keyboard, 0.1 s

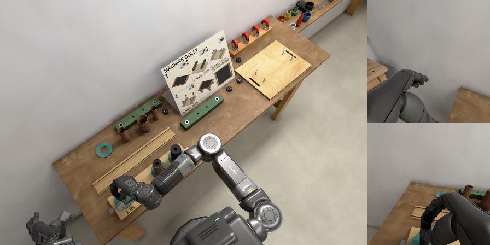R -310 1043 214, -52 83 -20, -52 -11 85, 18, tips 15 29 125, 24 62 125, 6 61 125, -10 42 56, -22 42 51. L -469 888 106, -15 82 55, 98 17 2, 96, tips 15 12 123, 21 -106 124, 4 -106 125, -13 -107 122, -28 -104 102. Base. Camera 1200, -2 89 46, 100 3 0

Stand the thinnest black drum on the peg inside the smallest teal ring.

R> f10 x15
